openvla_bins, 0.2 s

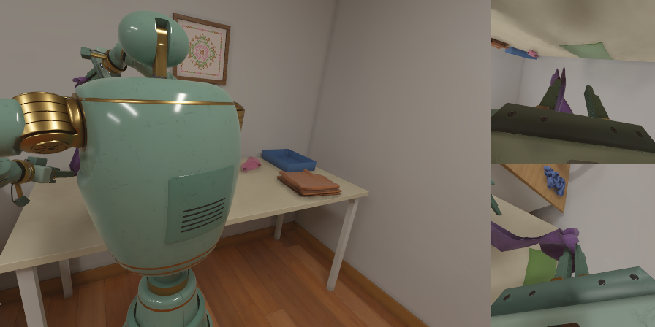R -526 -278 837, -85 28 44, -36 -93 -11, 7. L -614 31 837, 15 5 99, -97 -17 16, 45. Base. Camera 564, 11 -94 -31

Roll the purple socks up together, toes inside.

128 124 126 129 127 130 10 128 128 128 128 128 128 105 128 128 128
